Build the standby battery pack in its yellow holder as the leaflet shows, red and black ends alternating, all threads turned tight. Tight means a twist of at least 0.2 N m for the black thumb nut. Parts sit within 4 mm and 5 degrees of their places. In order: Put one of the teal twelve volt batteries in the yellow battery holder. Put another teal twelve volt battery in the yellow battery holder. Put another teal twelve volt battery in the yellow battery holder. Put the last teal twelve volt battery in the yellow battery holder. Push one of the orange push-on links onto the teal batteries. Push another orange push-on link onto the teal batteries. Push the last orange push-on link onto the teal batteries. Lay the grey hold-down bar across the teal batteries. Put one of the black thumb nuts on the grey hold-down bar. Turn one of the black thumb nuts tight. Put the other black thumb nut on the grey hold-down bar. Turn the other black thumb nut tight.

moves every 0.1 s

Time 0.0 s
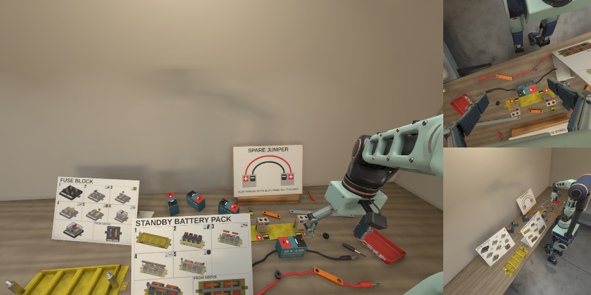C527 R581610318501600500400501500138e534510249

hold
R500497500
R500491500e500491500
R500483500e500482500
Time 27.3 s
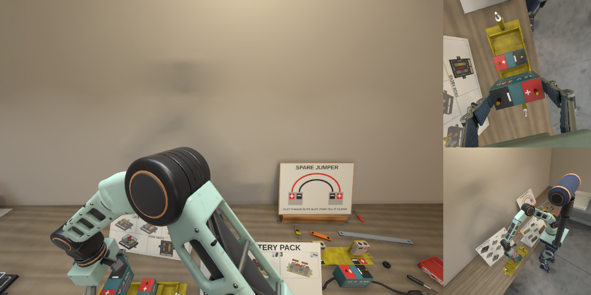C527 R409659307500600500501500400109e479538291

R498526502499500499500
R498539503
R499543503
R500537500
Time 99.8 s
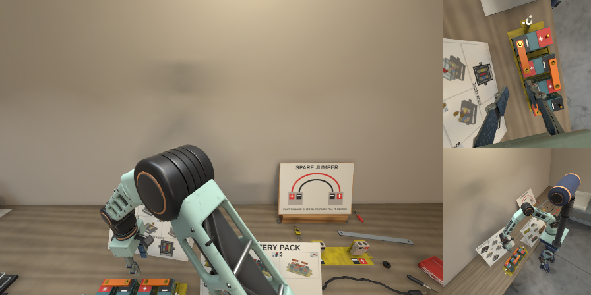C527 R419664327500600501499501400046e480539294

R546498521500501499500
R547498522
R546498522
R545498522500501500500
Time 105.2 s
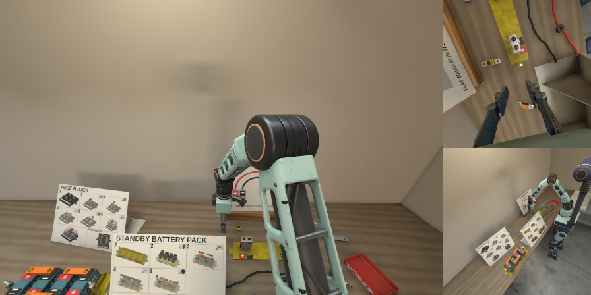C527 R500660365500600500494500400046e521528306

hold
hold
hold
hold
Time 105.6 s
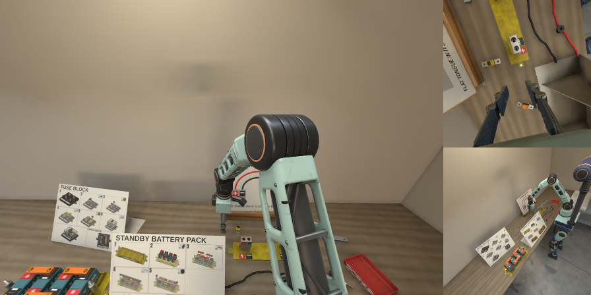C527 R500660365500600500494500400046e521528306

hold
R512501501
R526501502
R539501504500501500500
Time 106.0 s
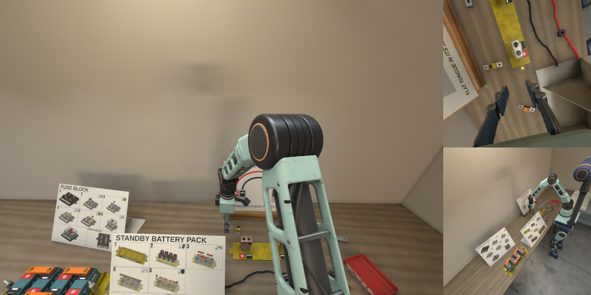C527 R504660365500600500494500400046e524528306

R547501505
R551502505500501500500
R551502505
R552502505500501500500
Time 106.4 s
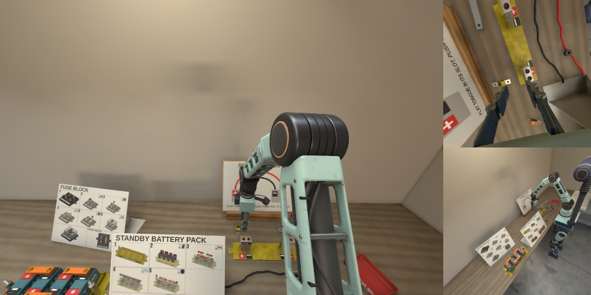C527 R528661367500600500492500400046e533528306

R552502505
R551502504500501500500
R552502505
R550502505500501499500
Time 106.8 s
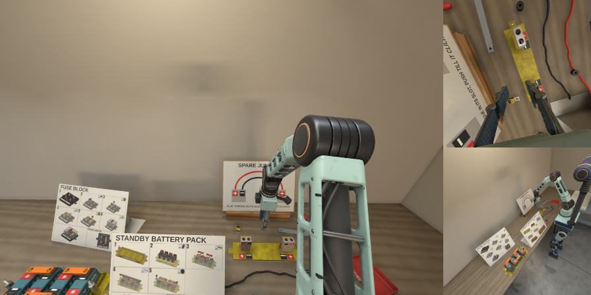C527 R551662370499600500491500400046e545530307

R551502505500502499500
R551502505
R552502505
R551502505501501500500
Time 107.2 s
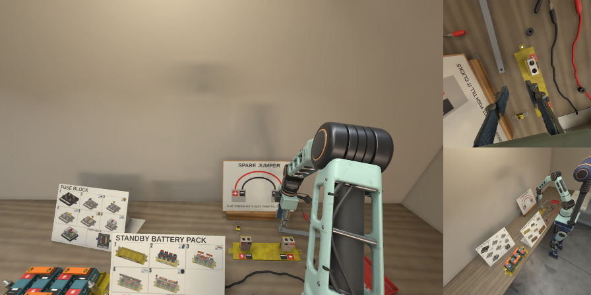C527 R573663372500600499489499401046e555534309

R551502505
R552502505500501499500
R553502505500501499500
R552502505e522517505
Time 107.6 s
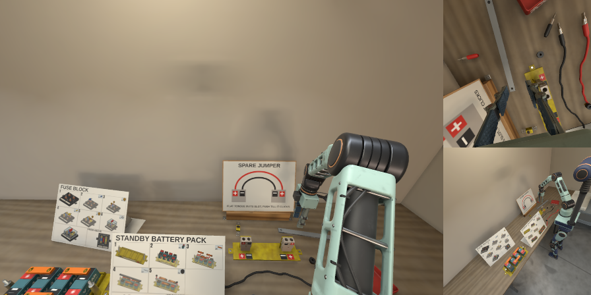C527 R597664374500600499488499401046e567540310

R551502505501501500500e521519505
R552502506e523522504
R552502505500502499500e525525504
R551504505e525528504
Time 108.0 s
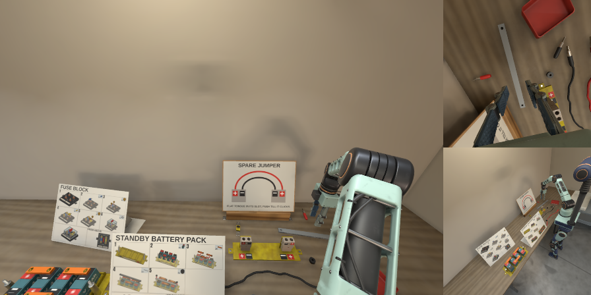C527 R616664376499600500487500401046e577550312

R548507505e524531505
R537516503501501500500e519530505
R525524502
R511522502
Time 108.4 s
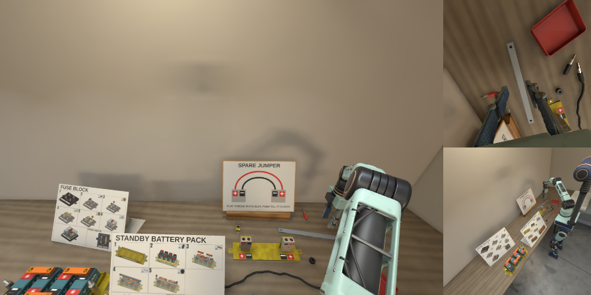C527 R635670377499600499485499401046e586565315

R503514501
R500508500
R500505500
hold
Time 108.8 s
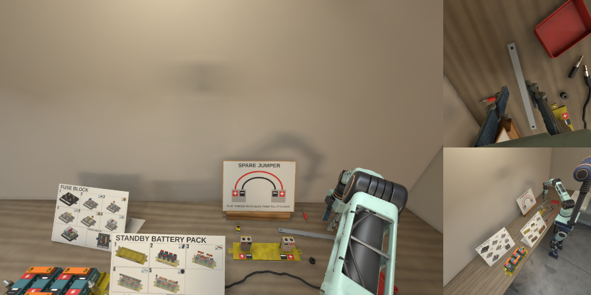C527 R637676377499600500485500401046e587567316

hold
hold
hold
hold
R490507500
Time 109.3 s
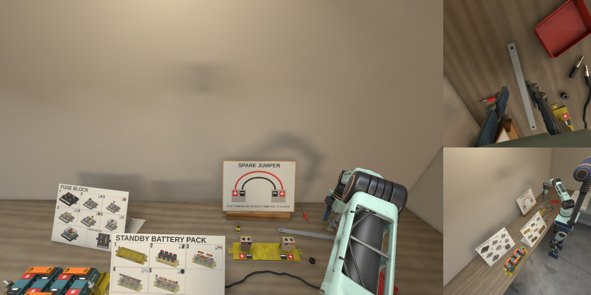C527 R636676377500600500485500401046e587567316

R479515499
R470522499
R466528499
R476532499
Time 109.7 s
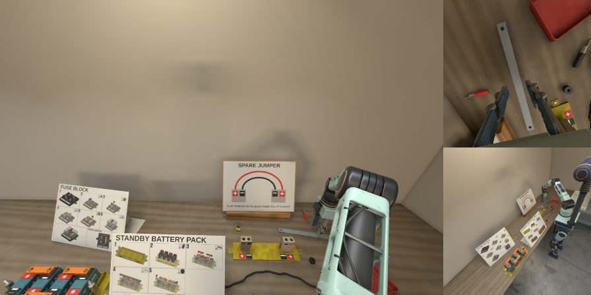C527 R625685377500600500485500401046e583565318

R491530500
R498524499500501500500
R499515500
R500508500
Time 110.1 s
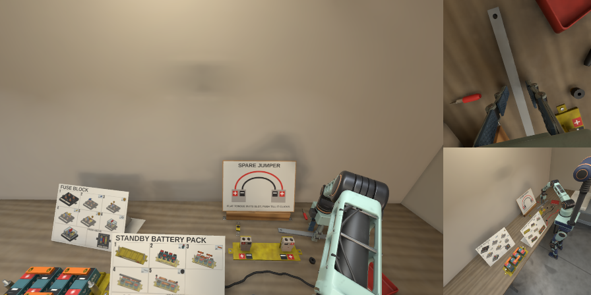C527 R622696377500600500484500401046e583570320

R501504501
hold
hold
R499500499500500500466
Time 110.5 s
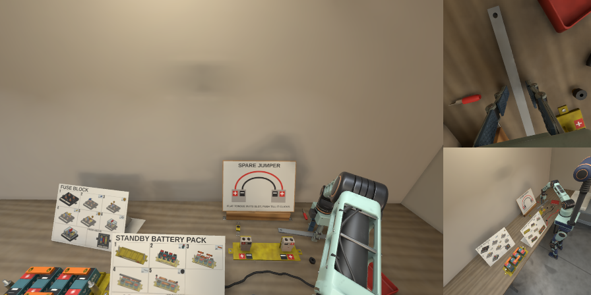C527 R622697377500600500484500401046e584571320

hold
R500500500
hold
hold
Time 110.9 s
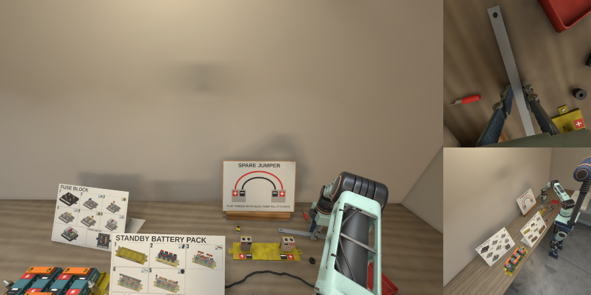C527 R622697377500600500484500401023e583571320

hold
hold
hold
R500487500
R500472500
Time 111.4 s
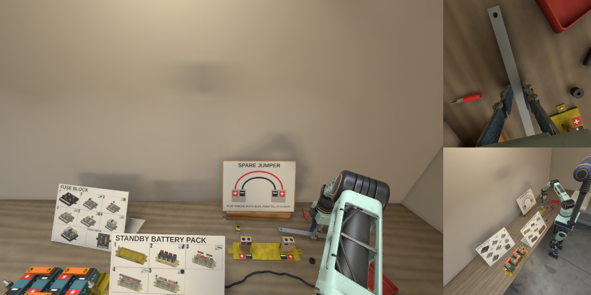C527 R622693377500600500484500401023e583569320

R500456500500499500500
R499449499
R495446499
R488448497
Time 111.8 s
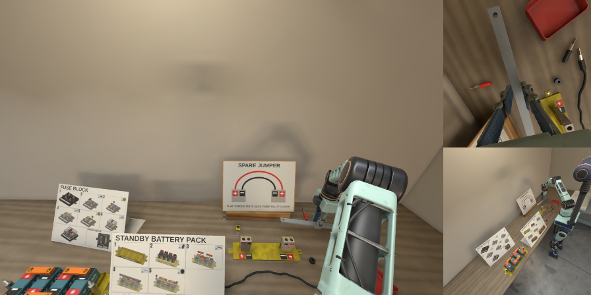C527 R621671376500600500485501401023e580556315

R473461492499499500500
R459476488
R451487486500499500500
R449493484
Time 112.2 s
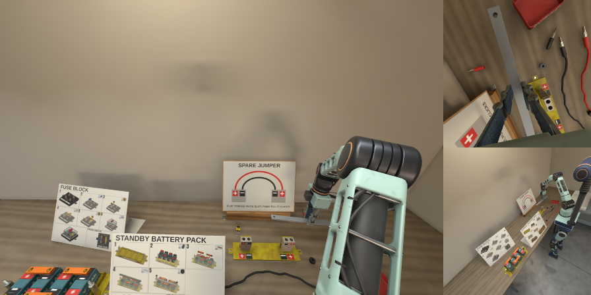C527 R603662371501600501486501401023e570541309

R448496484499499501500
R447496485499498501500
R448496485
R447496484
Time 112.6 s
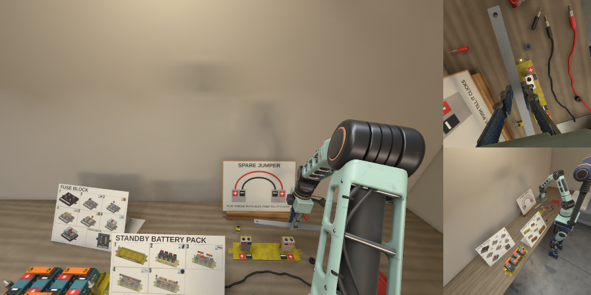C527 R582660365501600501488501401023e558531303

R449496485499499500500e472485491
R448496485e473486491
R453496486499499501500e478488491
R460497487
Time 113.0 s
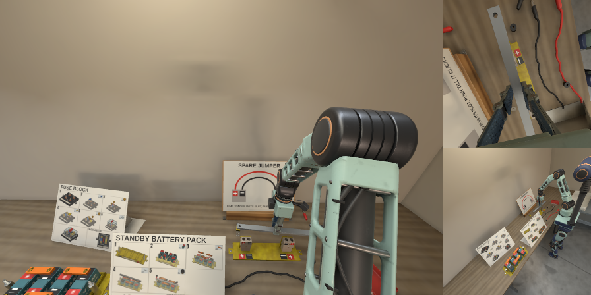C527 R558659358501600500489500401023e547525299

R472498491500499501500
R482498495
R491499498
R495499499
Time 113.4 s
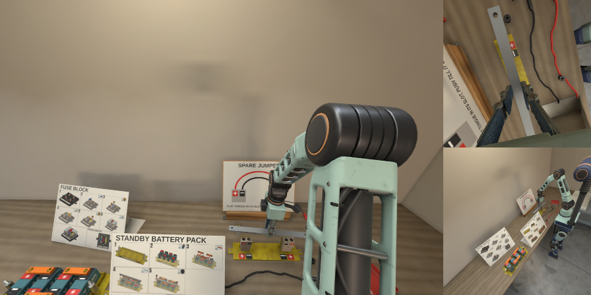C527 R551658356500600500490500401023e543523297

hold
hold
hold
B500501500
B500505500
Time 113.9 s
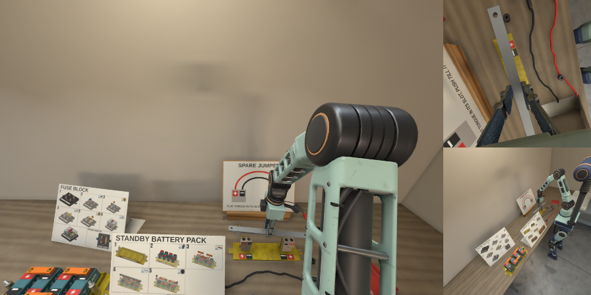C527 R550658356500600500490500401023e542523297

B501510500
B502514500
B502518499
B502523499
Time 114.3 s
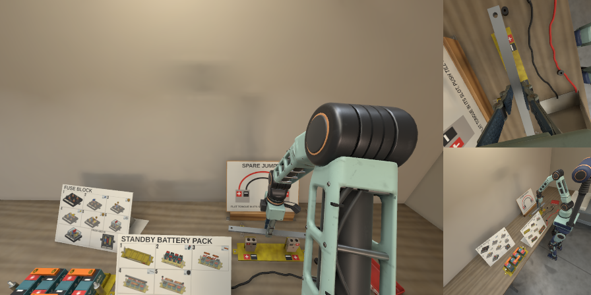C527 R550658356500600500490500401023e543523297

B502527499
B503530499
B503532499
B503534499
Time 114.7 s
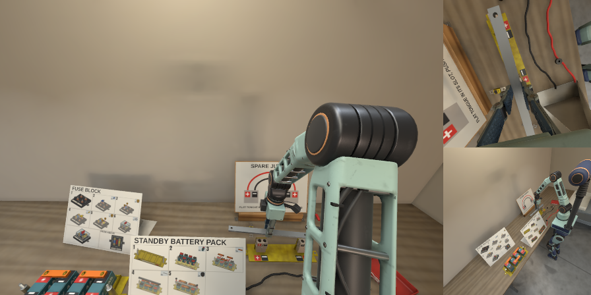C527 R550658356500600500490500401023e544523297

B503536499
B503536499
B503536499
B504535499
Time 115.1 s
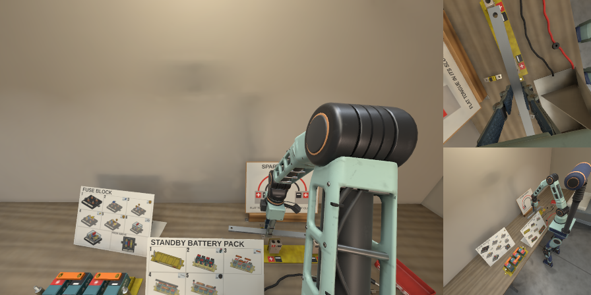C527 R550658356500600500490500401023e543523297

B504534499
B503532499
B502529499
B502527499
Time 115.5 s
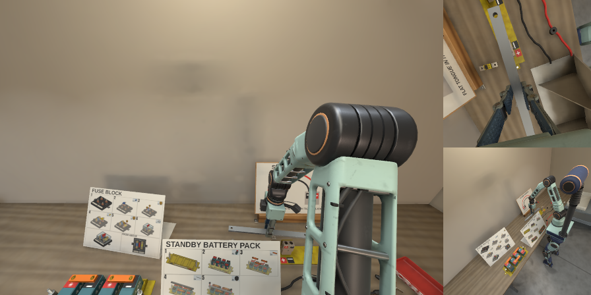C527 R550658356500600500490500401023e543523297

B502523499
B502520500
B502515500
B501510500
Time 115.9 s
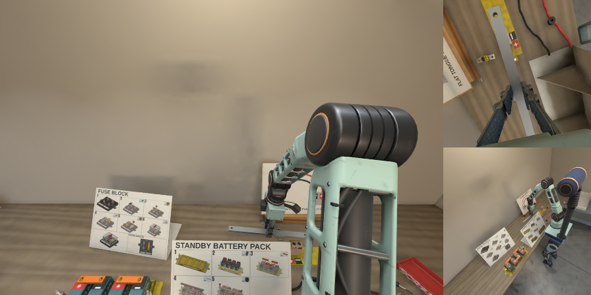C527 R550658356500600500490500401023e543523297

B500505500
hold
hold
hold
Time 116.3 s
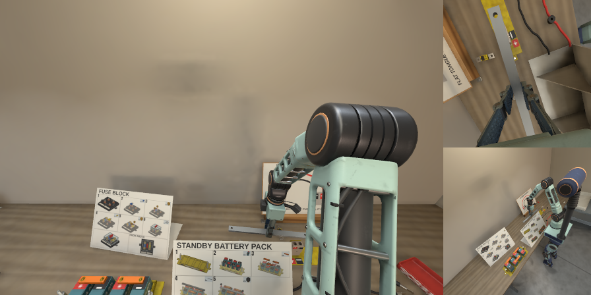C527 R550658356500600500490500401023e542523297

hold
hold
R487499498
R473498495500499500500
R460497492
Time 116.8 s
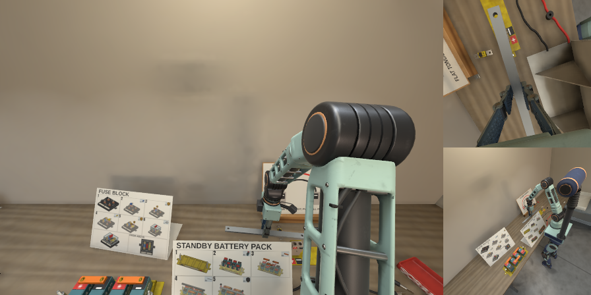C527 R544658355500600500490500400023e540522296

R452496491499499500500
R448496491
R447496491499499501500
R446497490499498501500
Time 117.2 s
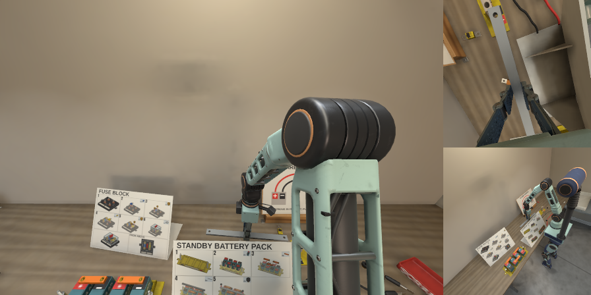C527 R525657352500600500491500400023e531520294

R447497491
R447497492
R447497492499499500500
R448499492
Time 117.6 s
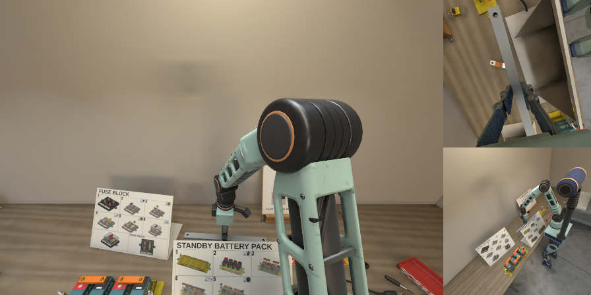C527 R499655347501600499493499400023e523520294

R446500492500499501500
R446501492500499501500
R447501493500499501500
R447503494500499501500
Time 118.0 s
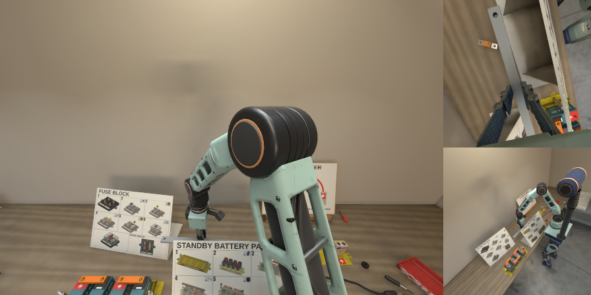C527 R475656344501600498494498400023e513523296

R447504494
R447505494501498501500
R446506494
R447507495e468517504
